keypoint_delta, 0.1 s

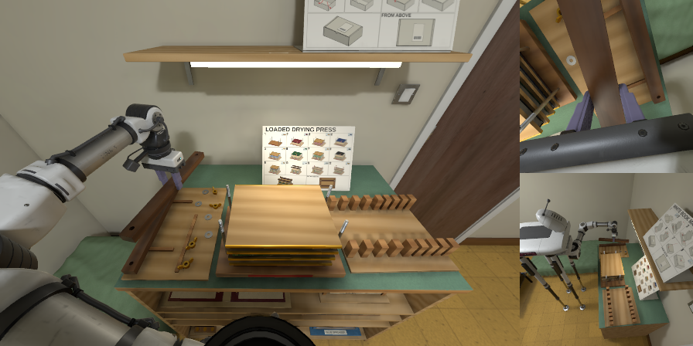R -286 402 438, 0 100 -1, -98 0 21, 38. Base. Head 0 39. Camera 618, 0 63 78, 100 0 0

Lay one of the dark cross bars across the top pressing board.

R554469502488500490516500510 B500500500
